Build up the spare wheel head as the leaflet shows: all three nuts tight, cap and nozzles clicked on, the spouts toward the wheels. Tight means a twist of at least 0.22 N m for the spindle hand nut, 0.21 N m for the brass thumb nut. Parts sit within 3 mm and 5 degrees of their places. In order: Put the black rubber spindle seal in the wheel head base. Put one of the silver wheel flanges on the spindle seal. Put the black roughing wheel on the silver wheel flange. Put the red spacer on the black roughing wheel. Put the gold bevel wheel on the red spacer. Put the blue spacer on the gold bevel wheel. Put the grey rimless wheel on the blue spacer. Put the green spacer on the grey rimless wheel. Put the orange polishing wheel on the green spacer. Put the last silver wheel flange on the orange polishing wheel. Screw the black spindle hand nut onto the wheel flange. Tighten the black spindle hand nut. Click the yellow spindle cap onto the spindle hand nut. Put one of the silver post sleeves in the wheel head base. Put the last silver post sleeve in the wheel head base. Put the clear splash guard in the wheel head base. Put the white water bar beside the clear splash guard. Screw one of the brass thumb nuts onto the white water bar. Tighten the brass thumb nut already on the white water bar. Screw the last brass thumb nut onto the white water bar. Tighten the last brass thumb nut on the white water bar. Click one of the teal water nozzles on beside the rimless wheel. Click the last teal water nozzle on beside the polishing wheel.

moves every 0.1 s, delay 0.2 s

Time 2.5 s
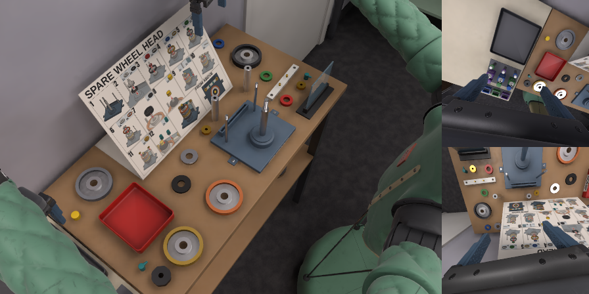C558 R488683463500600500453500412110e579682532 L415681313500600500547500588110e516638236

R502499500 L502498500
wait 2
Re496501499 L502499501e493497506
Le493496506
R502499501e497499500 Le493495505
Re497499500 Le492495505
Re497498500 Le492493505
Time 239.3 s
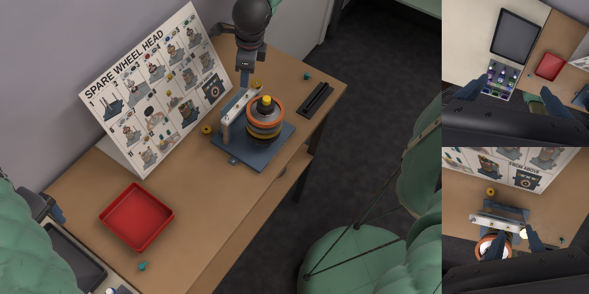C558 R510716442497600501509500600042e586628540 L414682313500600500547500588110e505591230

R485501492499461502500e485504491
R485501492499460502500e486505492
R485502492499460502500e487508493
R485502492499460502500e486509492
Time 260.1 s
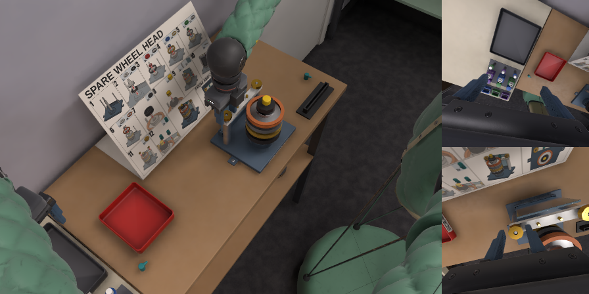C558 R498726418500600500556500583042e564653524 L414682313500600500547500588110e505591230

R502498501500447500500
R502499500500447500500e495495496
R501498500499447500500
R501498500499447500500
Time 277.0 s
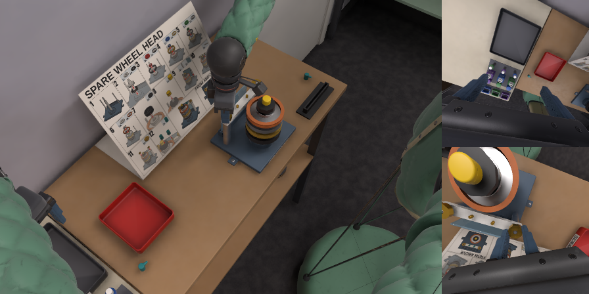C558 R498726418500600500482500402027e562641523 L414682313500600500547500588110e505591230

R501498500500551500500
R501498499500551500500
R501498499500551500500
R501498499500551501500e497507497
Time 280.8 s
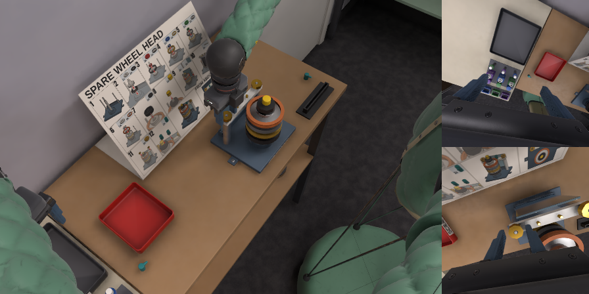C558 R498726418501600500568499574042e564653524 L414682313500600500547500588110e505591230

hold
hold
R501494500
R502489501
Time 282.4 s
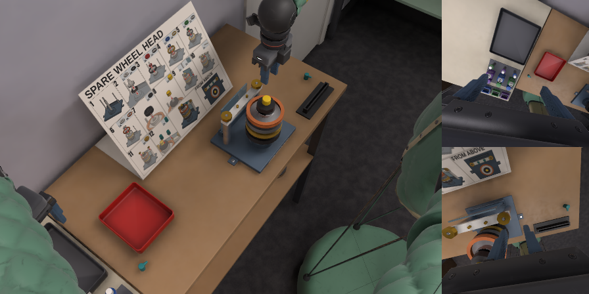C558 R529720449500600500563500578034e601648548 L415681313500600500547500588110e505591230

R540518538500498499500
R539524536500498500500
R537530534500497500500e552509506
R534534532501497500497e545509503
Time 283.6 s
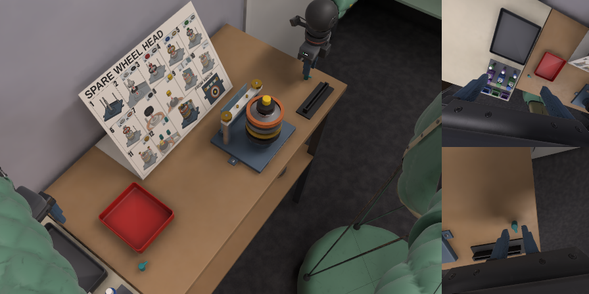C558 R563751481500600500558500582027e656657558 L414682313500600500547500588110e505591230

hold
R500502500500498500500
R500507500500496500500
R500512501500497501500
R500515501500498501500
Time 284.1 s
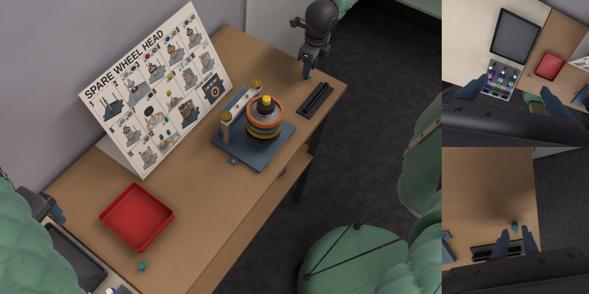C558 R563752481500600500557500582027e655657558 L415682313500600500547500588110e505591230

R500514500
R501510500500499500473
hold
hold
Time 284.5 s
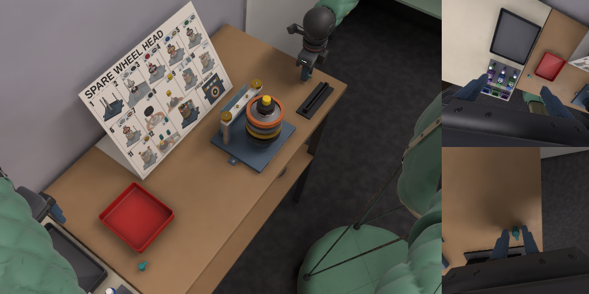C558 R562758481500600500554500584027e654660557 L414682313500600500547500588110e505591230

R501499500
hold
hold
R502495501
R501490500
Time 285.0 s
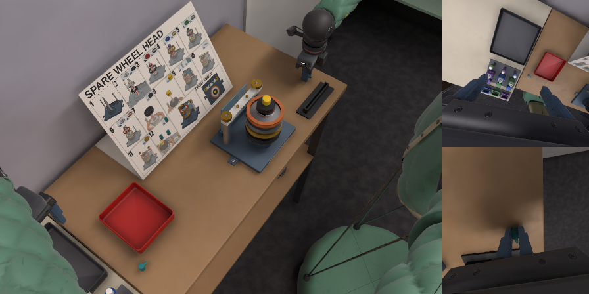C558 R562759481500600500553500585014e653660557 L415682313500600500547500588110e505591230

R498481497e493492501
R494473494e488490501
R487465487500501500500e479490501
R480460481e468490500
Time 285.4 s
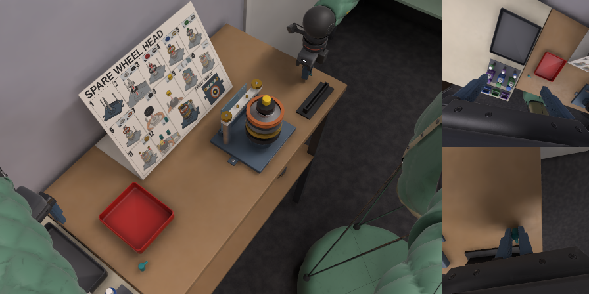C558 R562755481500600500553500585014e653659558 L415682313500600500547500588110e505591230

R473455476500502500500e458488499
R470457473e452487497
R467459470500501500500
R465465468500502500500
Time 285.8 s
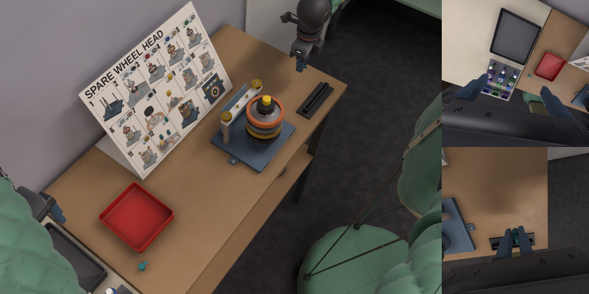C558 R553738473500600500555500584014e642653558 L414682313500600500547500588110e505591230

R463472466
R461477465499502500500e437491483
R458482462
R458488463500501500500
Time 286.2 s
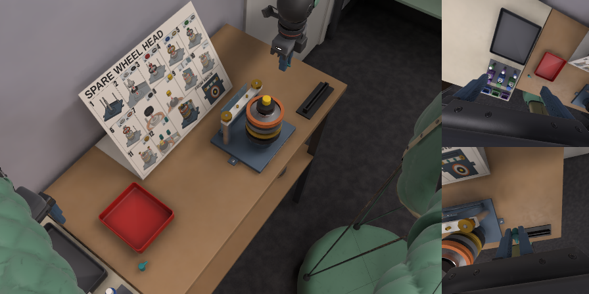C558 R537723459500600501557500582014e619649554 L414682313500600500547500588110e505591230

R462493465500502501500
R470496472
R480500481
R488503489e480503489
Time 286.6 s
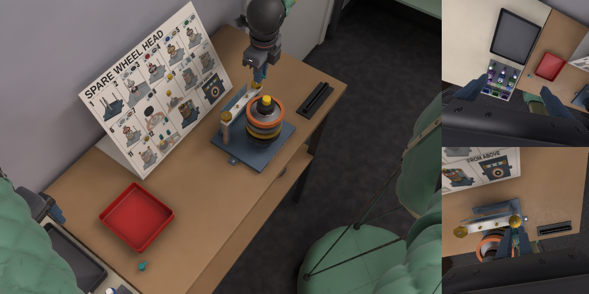C558 R519718443501600500559499581014e593647544 L414682313500600500547500588110e505591230

R495504495
R500503499
hold
hold
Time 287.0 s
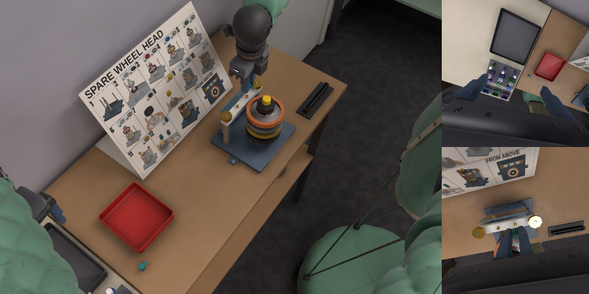C558 R512719437500600500559500580014e584648539 L415682313500600500547500588110e506592230

R501500500
hold
hold
R501501501
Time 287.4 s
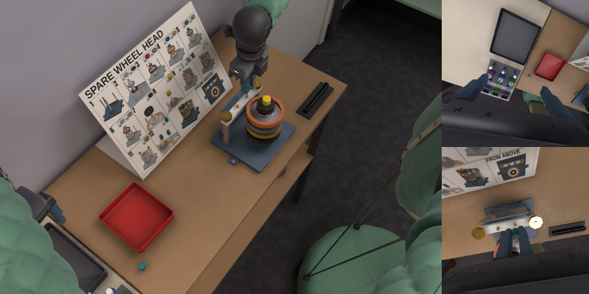C558 R512720437500600500559500580014e584648539 L414682313500600500547500588110e506592230

R501504501
R502509501500499499500
R502512500
R501511500
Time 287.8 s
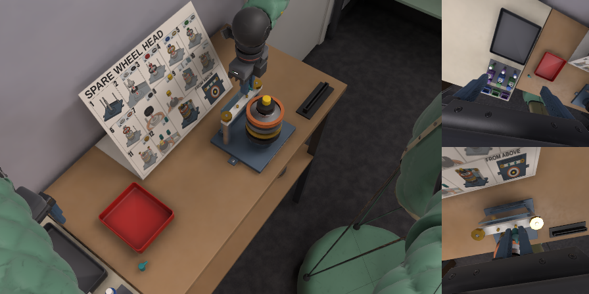C558 R512721437500600500559500580014e584649539 L414682313500600500547500588110e506592230

R501509500
R501508501
R501509501
R501509501
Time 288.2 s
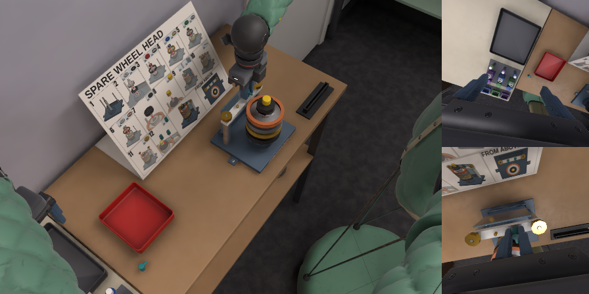C558 R512726437501600500559499581014e584652539 L414682313500600500547500588110e506592230

R501507501
R501506500
hold
hold
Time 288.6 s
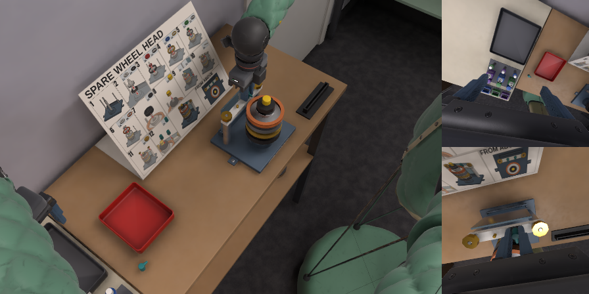C558 R512728437501600500559499581014e584653539 L415682313500600500547500588110e505592230

R501503500
R501500500500500500514
R501499500500500500509
hold
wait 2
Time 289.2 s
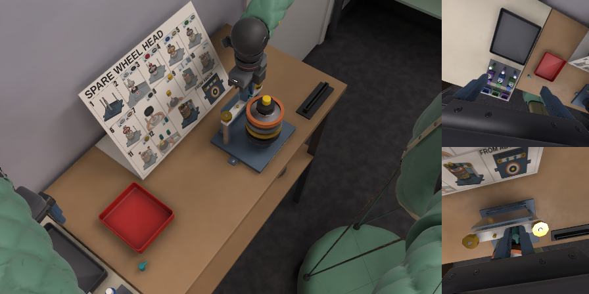C558 R512728437501600500559499581027e583653539 L414682313500600500547500588110e505592230

R502498501
hold
hold
hold
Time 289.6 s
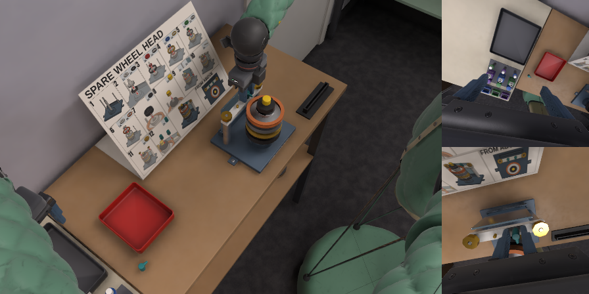C558 R512728437501600500559499581023e583653539 L414681313500600500547500588110e506592230

R501492500
R501482500
R501469500500499501500e498484500
R500461497500498501500e495480498
R495465489500495501500e487483493
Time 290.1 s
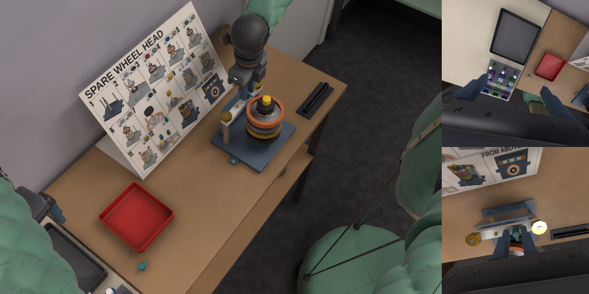C558 R512724437501600500559499581023e584651539 L414682313500600500547500588110e506592230

R488476479501490501500e474489484
R479494466501484502500e460498473
R472508455501479502500
R469516449501476503500
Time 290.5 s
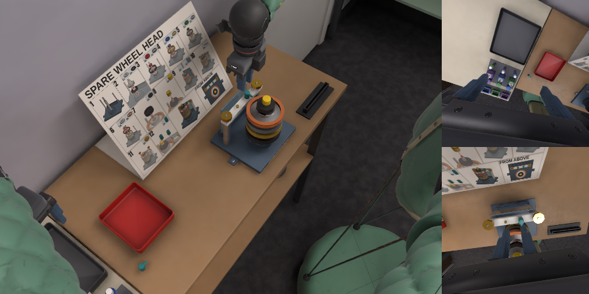C558 R509711432499600501551500586023e579643536 L415681313500600500547500588110e506592230

R469516448501475504504
R470516449501475505500e457511458 L503497501
R469516447500474505500e457511453
R469516448499475504500e462513454
